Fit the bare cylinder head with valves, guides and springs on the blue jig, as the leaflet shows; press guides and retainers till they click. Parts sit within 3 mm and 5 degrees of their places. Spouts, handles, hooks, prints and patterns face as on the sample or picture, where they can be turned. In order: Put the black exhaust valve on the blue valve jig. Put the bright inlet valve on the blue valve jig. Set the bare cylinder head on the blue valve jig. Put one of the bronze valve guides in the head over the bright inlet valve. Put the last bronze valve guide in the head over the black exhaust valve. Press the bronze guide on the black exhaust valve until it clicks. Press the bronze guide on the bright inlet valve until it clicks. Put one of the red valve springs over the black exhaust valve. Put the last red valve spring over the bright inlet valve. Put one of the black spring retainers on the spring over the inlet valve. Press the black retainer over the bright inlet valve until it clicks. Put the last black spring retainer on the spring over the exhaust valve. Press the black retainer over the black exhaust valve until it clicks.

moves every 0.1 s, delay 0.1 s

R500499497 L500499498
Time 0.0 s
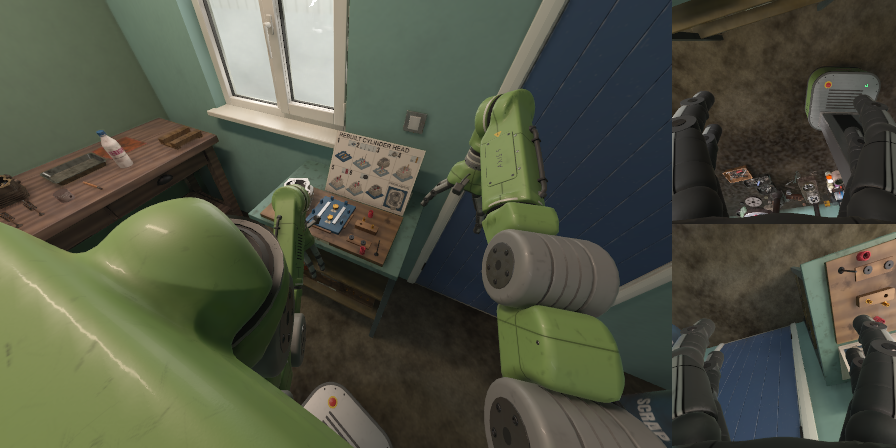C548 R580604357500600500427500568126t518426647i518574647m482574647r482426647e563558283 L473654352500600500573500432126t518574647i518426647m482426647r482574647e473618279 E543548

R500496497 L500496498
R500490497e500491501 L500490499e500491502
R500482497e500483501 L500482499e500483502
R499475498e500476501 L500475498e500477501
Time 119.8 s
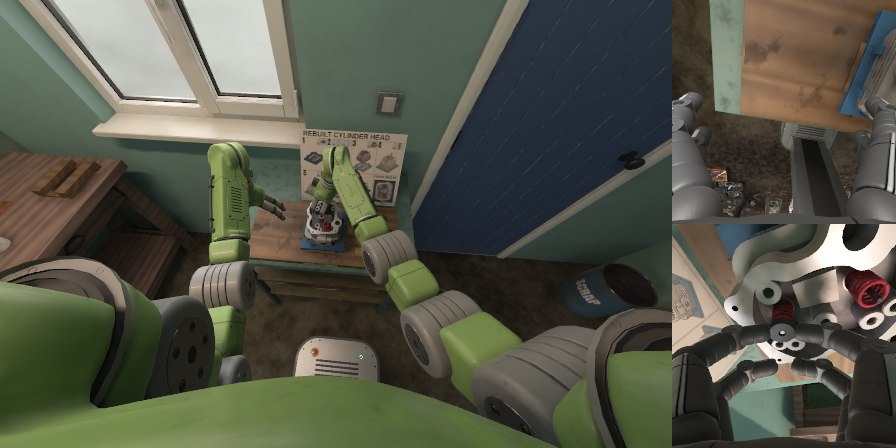C558 R486667375475596510466501406018t518482631i518516631m482514630r482486630e529608296 L435655356499600503600501507126t519583642i518418642m482418642r482582642e448604278 E505558

R502499498t500498500i500502500m500502500r500498500
R502495499t500498500i500503500m500503500r500497500
R501490499t500497500i500503500m500504500r500496500
R500490499i500504499m500505500r500494500
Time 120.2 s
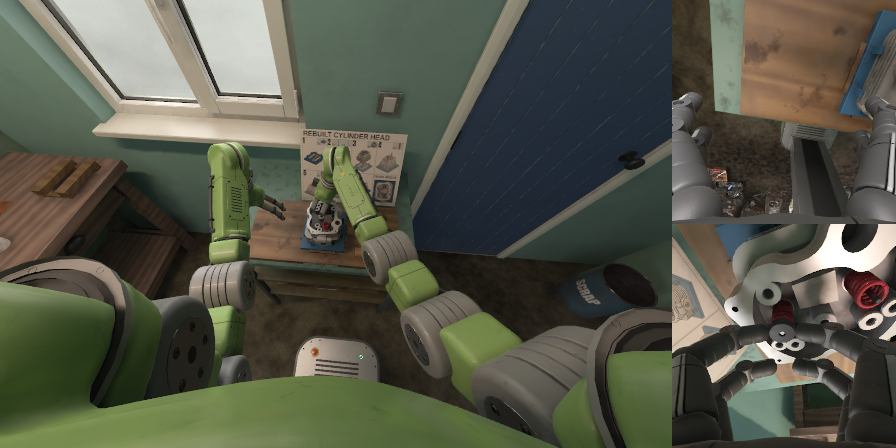C558 R486667375475596510465501406022t518480631i518518631m482516630r482485630e529608296 L435655356499600503600501507126t519583642i518418641m482418642r482582642e448604278 E505558

hold
R501498499m500503500
Rt500501500
hold
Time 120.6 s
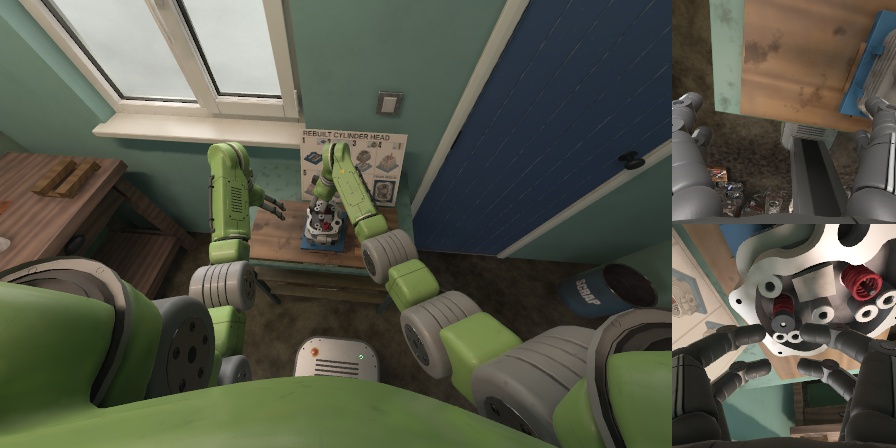C558 R486664375475596510465501406028t518478631i518522630m482520630r482479630e529607297 L435655356499600503600501507126t519583642i518418641m482418642r482582642e448604278 E505558

Rt500507499i500495500m500496500r500504500
hold
Rm500496500r500504500
Rt500503500i500495500m500496500r500505500
Ri500495500m500496500
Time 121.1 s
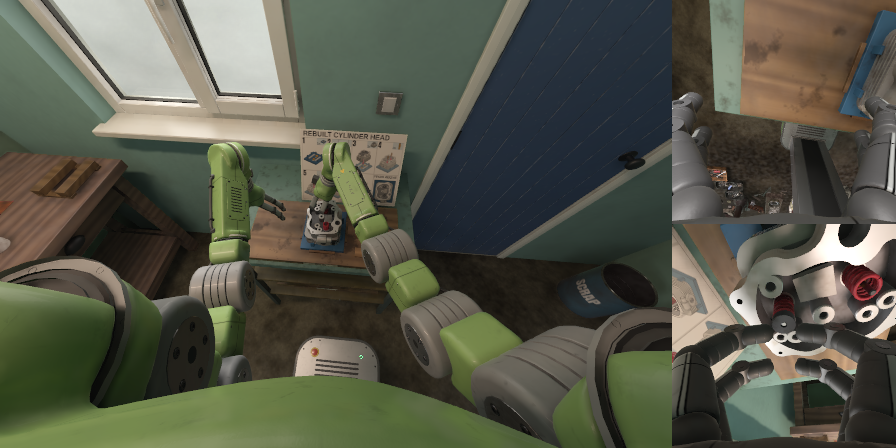C558 R486664375475596510465501406017t518484630i518517630m482517630r482482630e529607297 L435655356499600503600501507126t519583642i518418642m482418642r482582642e448604278 E505558

Ri500495500m500496500r500504500
Rt500503500i500495500m500496500r500505500
Rt500503500i500495500m500496500
Rt500504500i500495500m500496500r500504500
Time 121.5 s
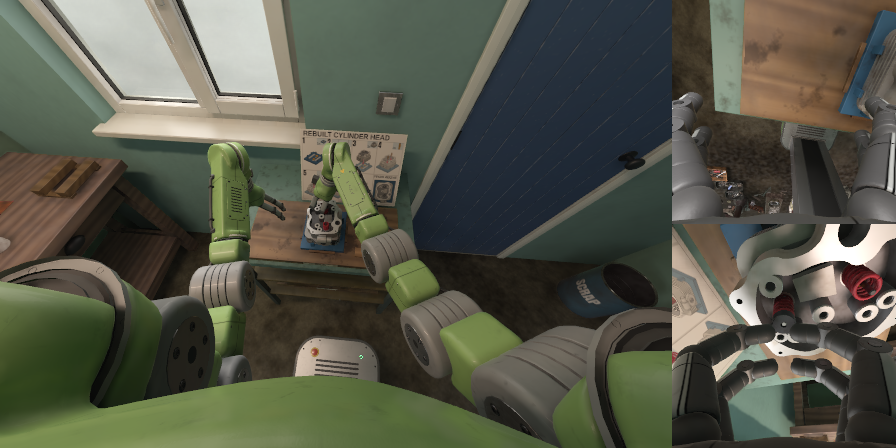C558 R486664375475596510465501406010t518486630i518512630m482513630r482487630e529607297 L435655356499600503600501507126t519583642i518418641m482418642r482582642e448604278 E505558

Rt500504500i500495500m500496500r500505500
Rt500504500i500495500m500496500
Rt500504500i500496500m500495500r500505500
Rt500504500r500504500
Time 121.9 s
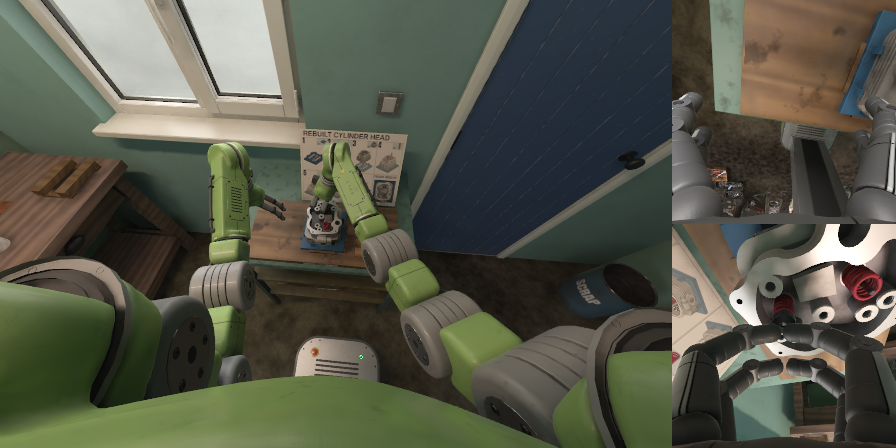C558 R486664375475596510465501406000t518491631i518507631m482509630r482492630e529607297 L435655356499600503600501507126t519583642i518418642m482418642r482582642e448604278 E505558

Rt500502500i500499500m500499500r500501500
R501501498t500502498i500495497m500497498r500504498
R501504499t500502498i500495497m500496498
R501507499
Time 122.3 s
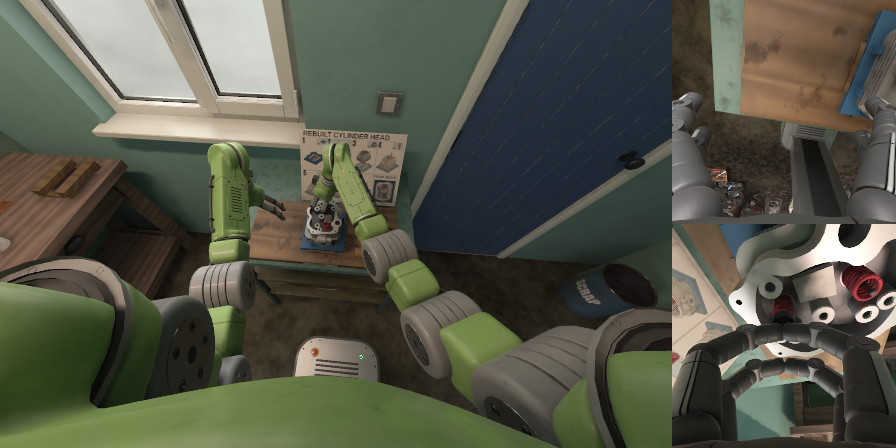C558 R486665375475596510465501406000t518493631i518506631m482507631r482494631e529607297 L435655356499600503600501507126t519583642i518418642m482418642r482582642e448604278 E505558

R501510499t500505497i500491495m500491495r500509495
R502514498t500513492i500480487m500481486r500519486
R502517498t500519486i500472477m500472475r500528475
R502519498i500472477m500471474r500528474
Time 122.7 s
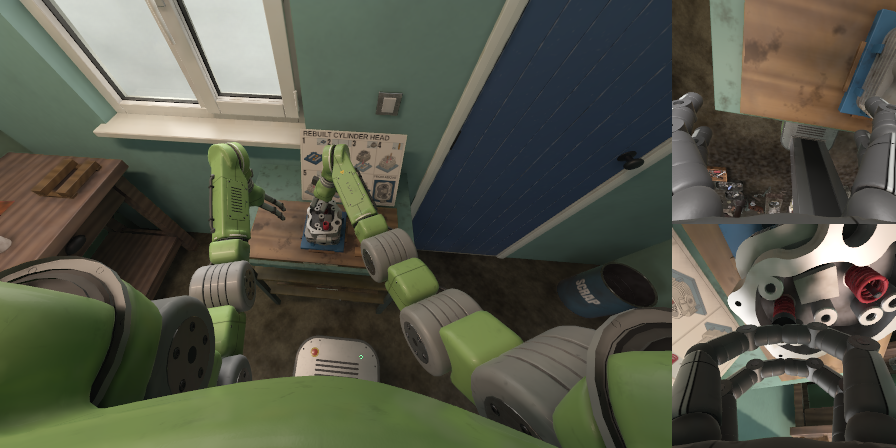C558 R486666377475596511466502406000t518494628i518504628m482506630r482495630e529607298 L435655356499600504600501507126t519583642i518418642m482418642r482582642e448605279 E505558

R502520498m500472475
Ri500471479
Rm500473476r500528475
hold
hold
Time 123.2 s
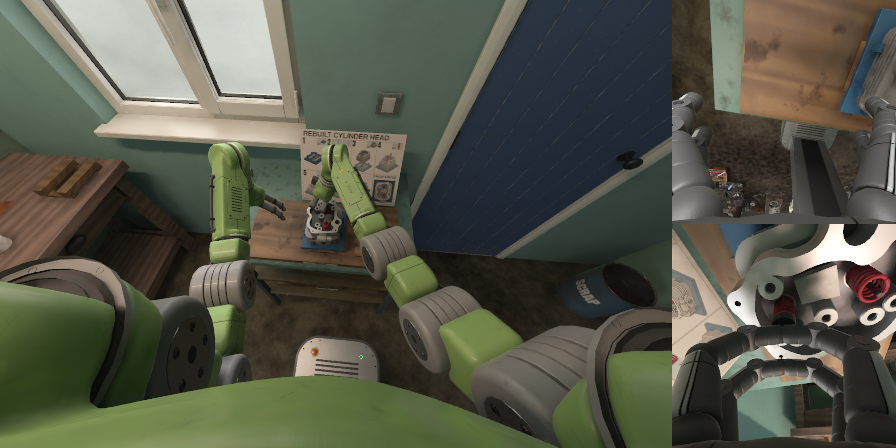C558 R486666378476597510465502406000t518494627i518505627m482505629r482495630e528606300 L435655357499600504600501507126t519583642i518418642m482418642r482582642e448605280 E505558

R503516498
R503509497t500516489i500473481m500475478r500525477
R502501498t500513492i500478486m500480483r500521483
R502495498t500509495i500484490m500485489r500515488
R502490498t500505497i500490494m500491493r500509493
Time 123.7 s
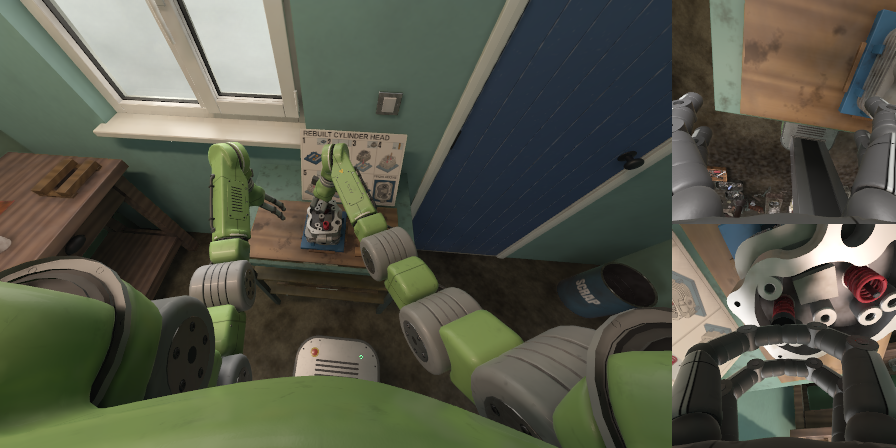C558 R486666376476597509465501406000t518494628i518504628m482505629r482495630e529607298 L435655356499600503600501507126t519583642i518418641m482418642r482582642e448605279 E505558

R501487498t500500499i500496498m500497497r500503497
R501490497t500498500i500501500m500502500r500499499
Rt500498500r500499500
hold
